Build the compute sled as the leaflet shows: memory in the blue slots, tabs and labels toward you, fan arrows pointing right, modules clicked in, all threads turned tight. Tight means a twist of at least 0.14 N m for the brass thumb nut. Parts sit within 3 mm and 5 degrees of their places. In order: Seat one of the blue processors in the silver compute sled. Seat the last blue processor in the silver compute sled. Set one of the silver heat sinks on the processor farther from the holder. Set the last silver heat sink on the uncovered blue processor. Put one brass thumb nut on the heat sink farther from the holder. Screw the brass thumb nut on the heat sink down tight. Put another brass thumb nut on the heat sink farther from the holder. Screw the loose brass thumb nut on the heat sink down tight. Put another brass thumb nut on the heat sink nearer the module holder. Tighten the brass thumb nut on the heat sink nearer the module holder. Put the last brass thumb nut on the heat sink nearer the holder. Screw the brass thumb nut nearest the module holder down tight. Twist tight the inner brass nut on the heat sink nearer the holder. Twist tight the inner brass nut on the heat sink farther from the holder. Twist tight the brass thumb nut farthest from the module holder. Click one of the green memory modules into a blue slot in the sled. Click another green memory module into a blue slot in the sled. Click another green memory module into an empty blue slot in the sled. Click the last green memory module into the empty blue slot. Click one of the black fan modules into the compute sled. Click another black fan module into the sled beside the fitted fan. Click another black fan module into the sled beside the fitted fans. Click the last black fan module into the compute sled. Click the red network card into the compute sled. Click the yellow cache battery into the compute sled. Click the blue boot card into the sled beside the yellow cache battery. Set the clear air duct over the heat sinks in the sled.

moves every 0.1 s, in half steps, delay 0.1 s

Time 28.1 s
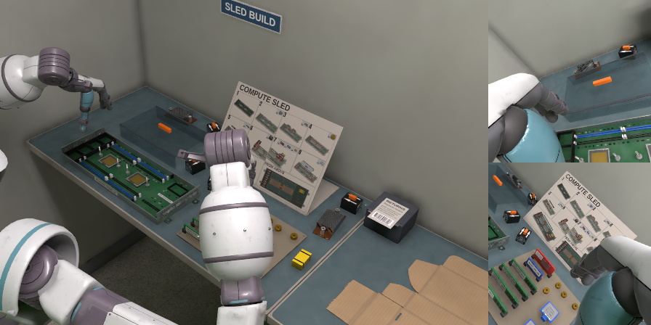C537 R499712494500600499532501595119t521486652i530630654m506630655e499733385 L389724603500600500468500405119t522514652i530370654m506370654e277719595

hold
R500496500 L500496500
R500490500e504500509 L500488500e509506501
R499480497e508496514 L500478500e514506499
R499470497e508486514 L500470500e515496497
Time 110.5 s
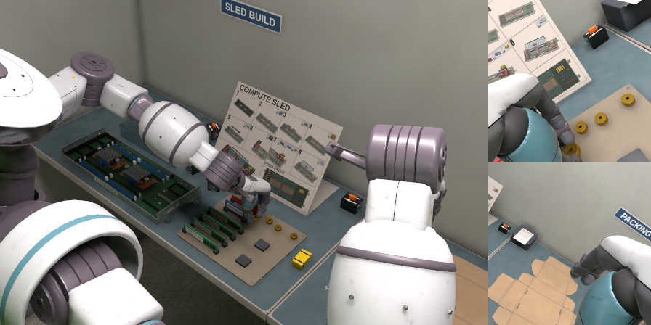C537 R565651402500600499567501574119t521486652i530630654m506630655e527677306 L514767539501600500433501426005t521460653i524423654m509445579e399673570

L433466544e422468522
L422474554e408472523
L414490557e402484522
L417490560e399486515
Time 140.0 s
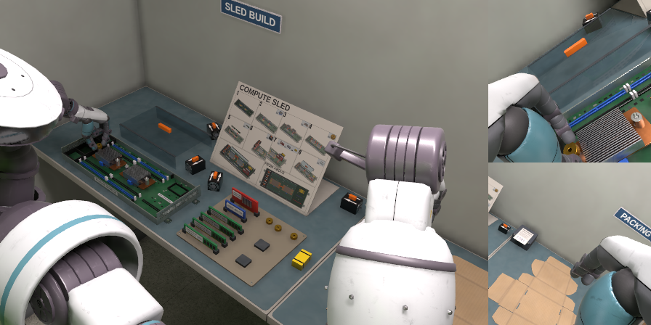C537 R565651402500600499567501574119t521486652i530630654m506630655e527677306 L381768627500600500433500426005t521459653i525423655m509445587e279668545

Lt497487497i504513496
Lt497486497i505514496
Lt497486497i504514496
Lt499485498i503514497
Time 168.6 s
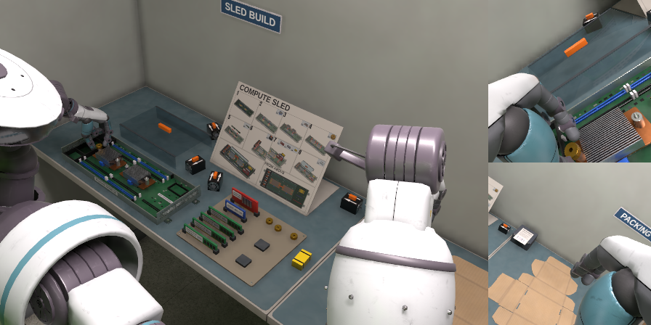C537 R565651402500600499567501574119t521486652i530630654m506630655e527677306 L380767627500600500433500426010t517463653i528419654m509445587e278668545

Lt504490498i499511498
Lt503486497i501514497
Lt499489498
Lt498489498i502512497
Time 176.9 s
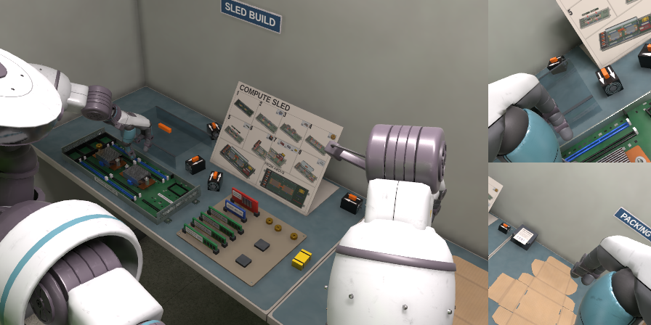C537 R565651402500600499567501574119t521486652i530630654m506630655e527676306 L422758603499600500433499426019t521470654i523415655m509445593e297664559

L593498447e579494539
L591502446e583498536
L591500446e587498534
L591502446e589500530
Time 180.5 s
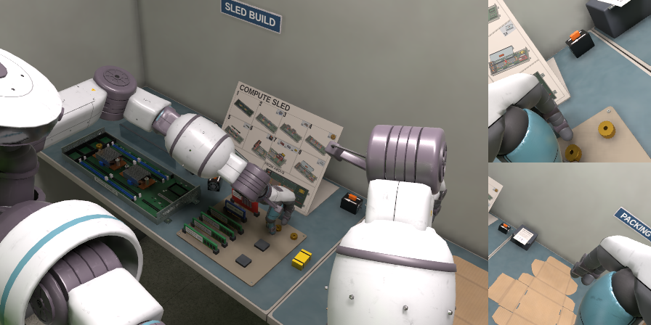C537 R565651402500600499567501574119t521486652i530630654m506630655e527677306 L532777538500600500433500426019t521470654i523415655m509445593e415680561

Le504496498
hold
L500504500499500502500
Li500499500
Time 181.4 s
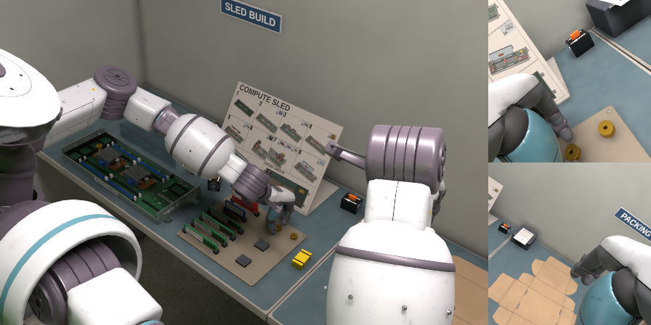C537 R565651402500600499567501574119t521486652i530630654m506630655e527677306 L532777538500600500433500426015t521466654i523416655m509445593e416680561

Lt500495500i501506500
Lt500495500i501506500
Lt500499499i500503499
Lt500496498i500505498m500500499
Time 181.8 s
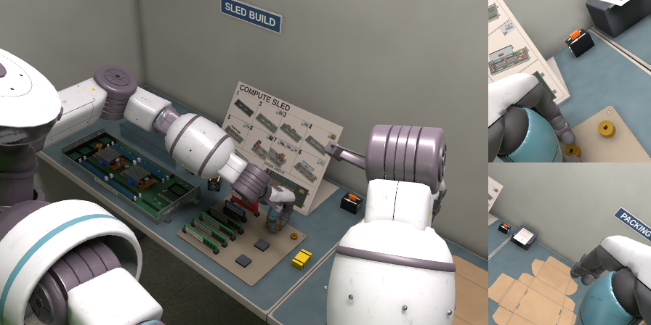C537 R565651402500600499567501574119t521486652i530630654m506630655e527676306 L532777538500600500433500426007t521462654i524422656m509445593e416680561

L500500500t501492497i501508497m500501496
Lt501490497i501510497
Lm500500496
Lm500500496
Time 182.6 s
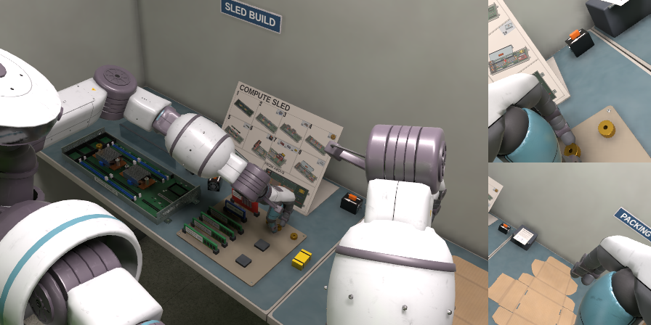C537 R565651402500600499567501574119t521486652i530630654m506630655e527676306 L532777538499600500433499426005t521461653i524424655m509446585e416679561

hold
L500494500m500500496
L500486500
L500474500
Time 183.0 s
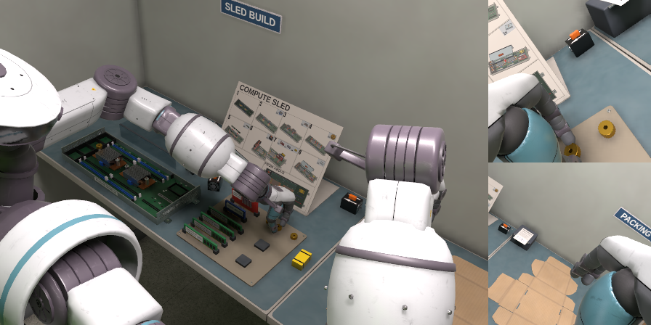C537 R565651402500600499567501574119t521486652i530630654m506630655e527676306 L532777538499600500433499426005t521461653i524424655m509446581e416679561

L500468500m500499499
L500472500
L500482500
L500492500e502488501
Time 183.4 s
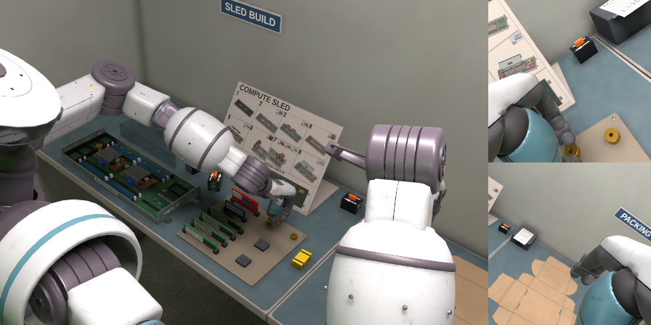C537 R565651402500600499567501574119t521486652i530630654m506630655e527676306 L532771538500600500433500426006t521461653i524424655m509445579e415676562

L500496500
hold
hold
L496486502
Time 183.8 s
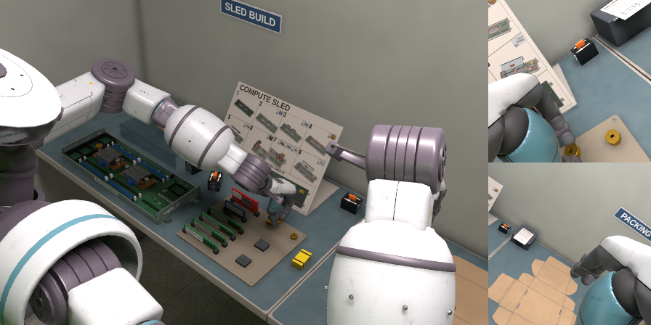C537 R565651402500600499567501574119t521486652i530630654m506630655e527677306 L532769538499600500433499426006t521461653i524424655m509445579e415675562

L490472506
L472460516
L449458528e445468528
L429466540e425468533
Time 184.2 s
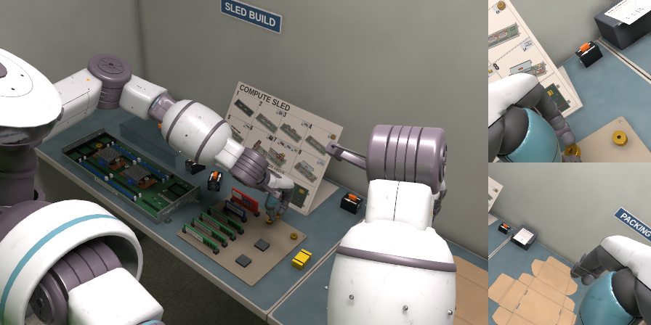C537 R565651402499600499567501574119t521486652i530630654m506630655e527677306 L528763540500600500433500426006t521461653i524424655m509445579e408670566

L416476546t503491498i501508498e413476535
L409488549e405484533
L410494552e402488529
L413494551e403488525
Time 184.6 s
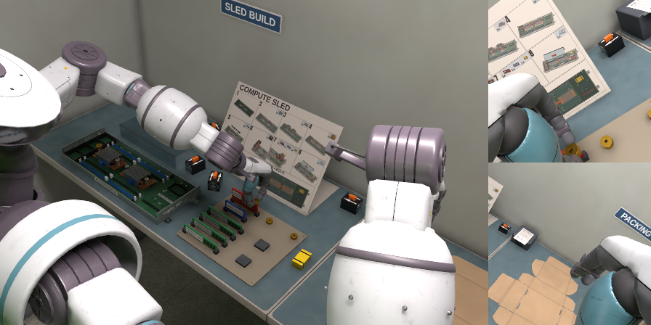C537 R565651402499600499567501574119t521486652i530630654m506630655e527677306 L512759549500600500433500426006t522460653i524424655m509445579e393667572

L409500549e401492519
L409498549e401490515
L410494552e400488509
L409500549e398494505
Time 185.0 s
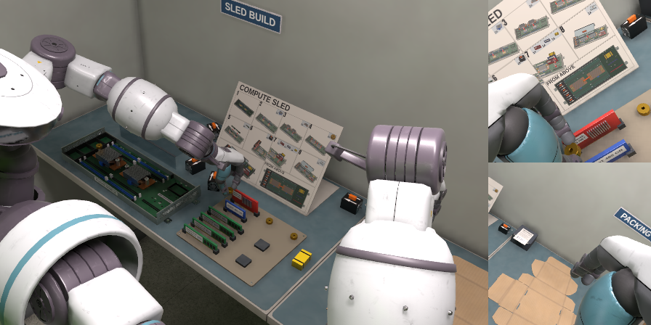C537 R565651402500600499567501574119t521486652i530630654m506630655e527677306 L493758560500600500433500426006t522460653i524424655m509445579e371664576

L411496550e398494501
L409500549e398494496
L411500550e399494490
L411496550e400494486
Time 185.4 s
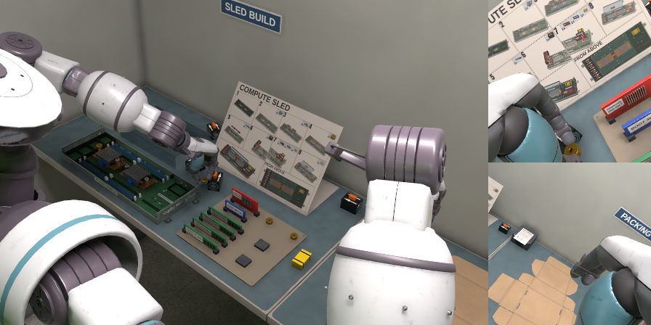C537 R565651402499600499567501574119t521486652i530630654m506630655e527677306 L473758571500600500433500426006t522460653i524424655m509445579e349663576

L410496552e400496481
L409502549e402500478
L411494550e405494473
L409498549
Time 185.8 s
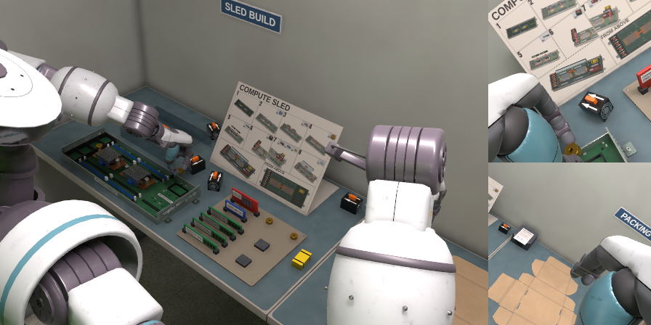C537 R565651402500600499567501574119t521486652i530630654m506630655e527677306 L453757582500600500433500426006t522460653i524424655m509445579e327663572

L411498550
L411500550
L410498552e419504460
L408498551500500500500e423504458
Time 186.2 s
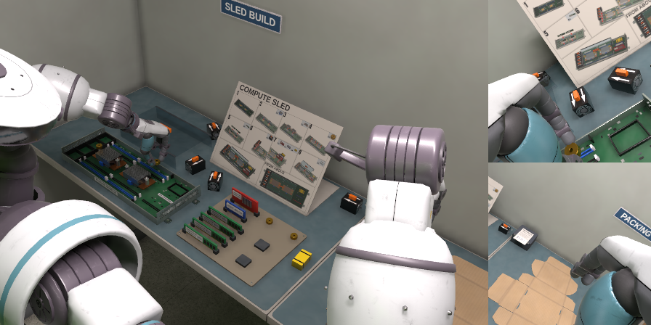C537 R565651402499600499567501574119t521486652i530630654m506630655e527677306 L434756593500600500433500426006t522460653i524424655m509445579e307664565

L409498549e424502456
L411502550
L414504549
L422516543
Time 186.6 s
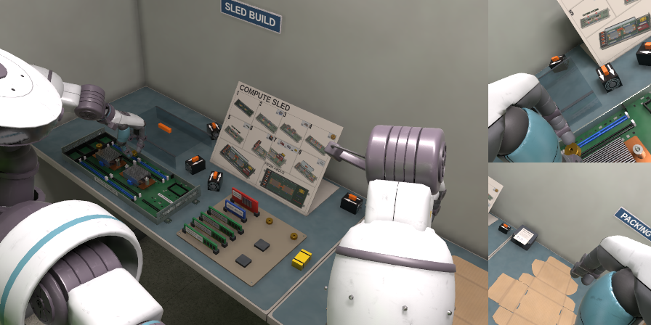C537 R565651402500600499567501574119t521486652i530630654m506630655e527677306 L411756605500600500433500426006t522460653i524424655m509445579e287665553

L435528536
L462534522
L485530510
L499518502
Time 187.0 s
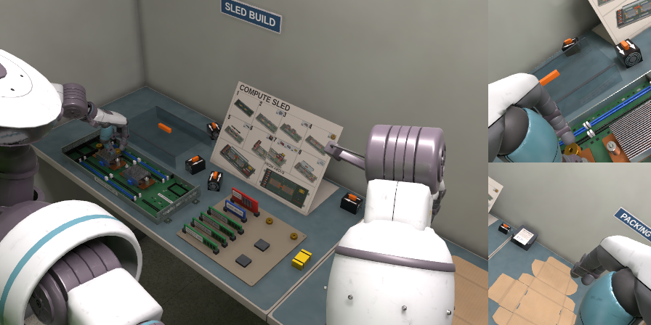C537 R565651402500600499567501574119t521486652i530630654m506630655e527677306 L400762611500600500433500426006t522460653i524424655m509445579e283667550

hold
hold
hold
L498500499
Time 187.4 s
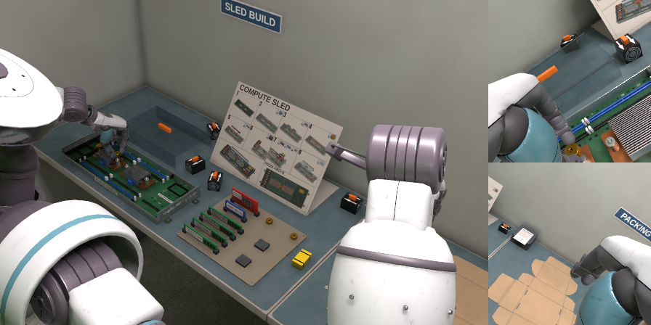C537 R565651402500600499567501574119t521486652i530630654m506630655e527677306 L400764611500600500433500426006t522460653i524424655m509445579e284667550

L498504499
L497508498501500498500
L498510499
L498508499
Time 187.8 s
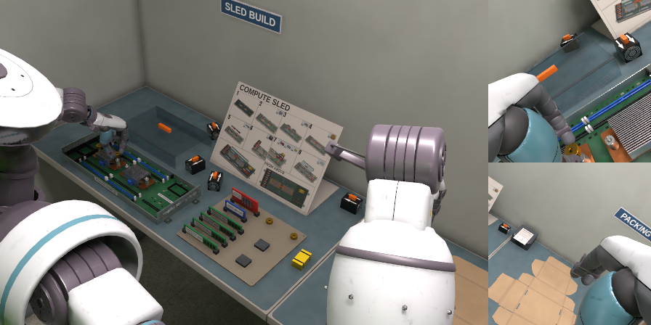C537 R565651402500600499567501574119t521486652i530630654m506630655e527677306 L399765611500600500433500426006t522460653i524424655m509445579e283667550

L498506499
L498506499
L500506500
L500506500
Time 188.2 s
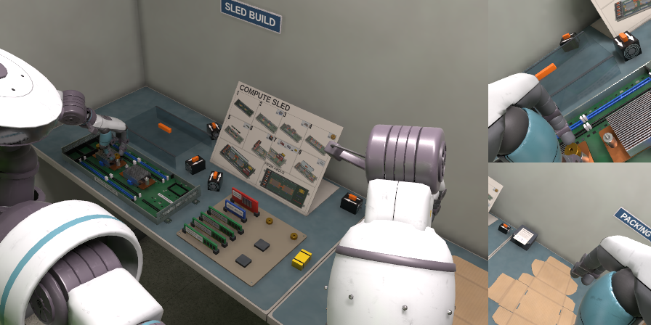C537 R565651402500600499567501574119t521486652i530630654m506630655e527677306 L399766611500600500433501426006t522460653i524424655m509445579e283667550

L500506500
hold
hold
hold
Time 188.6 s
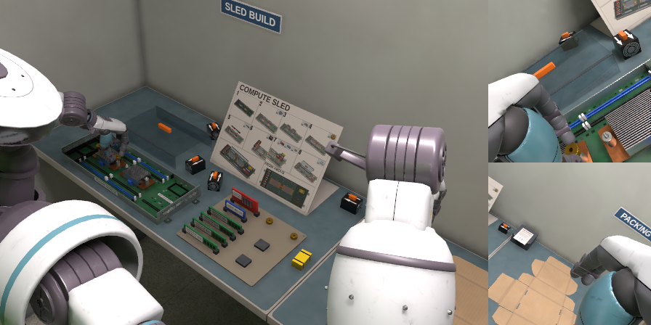C537 R565651402500600499567501574119t521486652i530630654m506630655e527677306 L399767611500600500433501426005t522460653i524424655m509445579e284668550

Lt501496499i501504499m500500502
Lt500504500i500496500m500500503
Lt500505500i500495500m500500503
Lm500500503
Lm500500503
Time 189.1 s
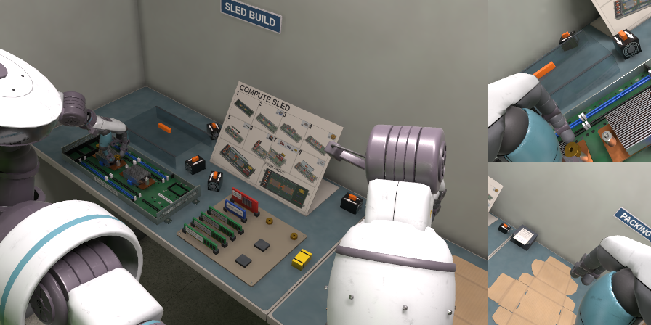C537 R565651402500600499567501574119t521486652i530630654m506630655e527677306 L399767611500600500433501426011t522464653i524420655m509445582e284668550

hold
Lt500499500i500502500m500500502
Lt500495499i500506499
Lt501489498i501511498m500500502
Lt501486498i501513498
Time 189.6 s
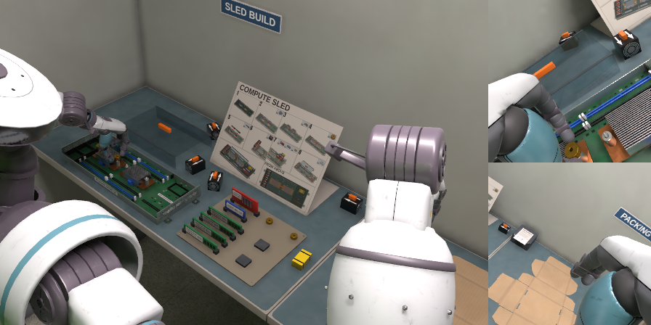C537 R565651402500600499567501574119t521486652i530630654m506630655e527677306 L399767611500600500433501426008t522462652i524422655m509445585e284668550

Lt498489498i502512497
Lt498489498i503512497
L500502500t497489497i504512496
Lt497488497i504512496m500500501
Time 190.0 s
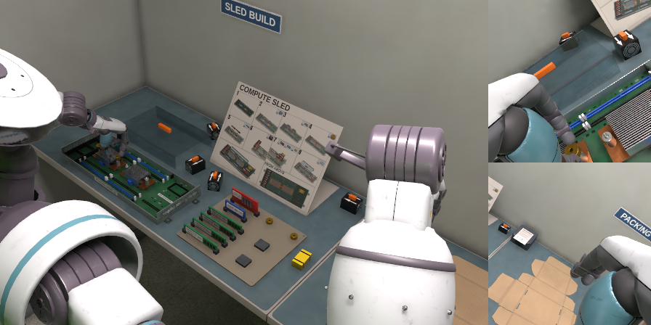C537 R565651402500600499567501574119t521486652i530630654m506630655e527677306 L399767611501600500433501426005t520459653i524424655m509445586e284668550

Lt498487497i505513496
Lt498486498i504513497
Lt499486498i504513497
Lt500486498i502514497
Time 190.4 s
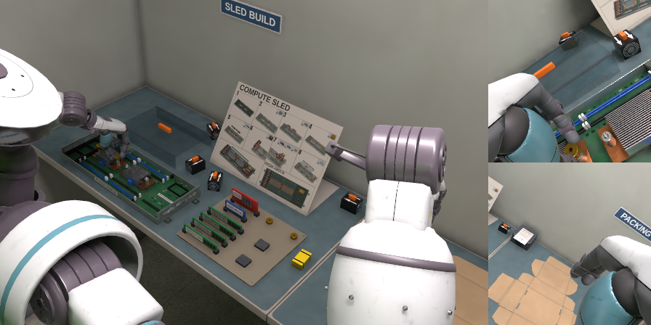C537 R565651402500600499567501574119t521486652i530630654m506630655e527677306 L399767611500600500433501426001t514457653i531426655m509445587e284668550

Lt501486498
Lt497498500i503502500
Lt495501500i504498500
Lt496502500i504497500
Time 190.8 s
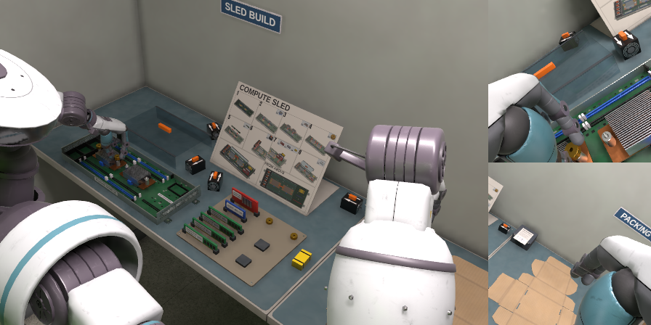C537 R565651402500600499567501574119t521486652i530630654m506630655e527677306 L399767611500600500433501426000t508454653i537430655m509445587e284668550

Lt501505500i500495500
Lt508508500i493492500
Lt514509500i487492500
Lt514507500i487494500
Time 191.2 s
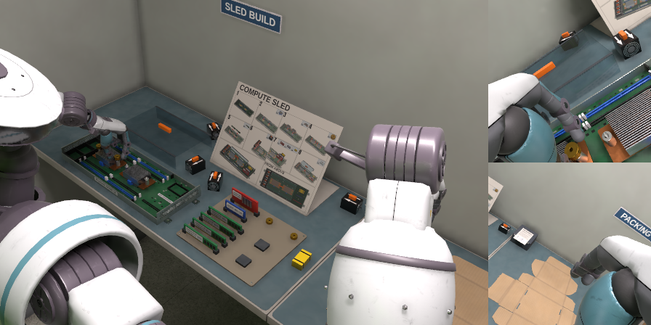C537 R565651402500600499567501574119t521486652i530630654m506630655e527677306 L399767611500600500433501426003t508458653i537425655m509445587e284668550

Lt509500499i491501499
Lt505492498i497508498
Lt502487498i500513498
Lt499488498i502513498
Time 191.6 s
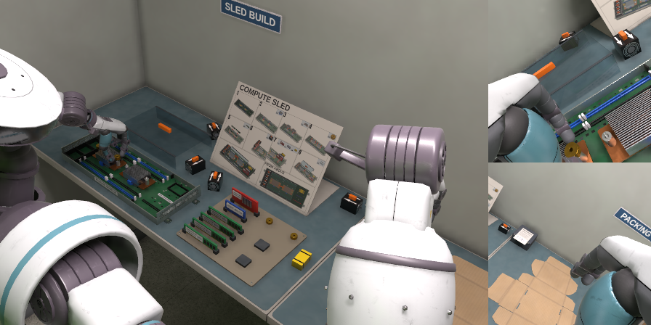C537 R565651402500600499567501574119t521486652i530630654m506630655e527677306 L399767611500600500433501426006t522461652i524423654m509445587e284668550

Li502512497
Lt498489497i503512497
Lt497488497i504512496
Lt497487497i505512496
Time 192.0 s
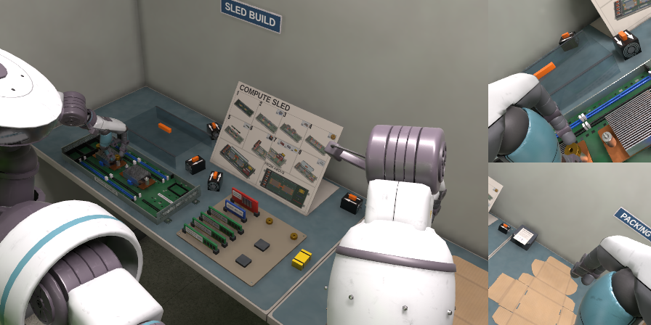C537 R565651402500600499567501574119t521486652i530630654m506630655e527677306 L399767611501600500433501426005t521460653i525424655m509445587e284668550

Lt497486497i505513496
Lt498485498i504513497
Lt498485498i502514497
Lt500485498i500514497
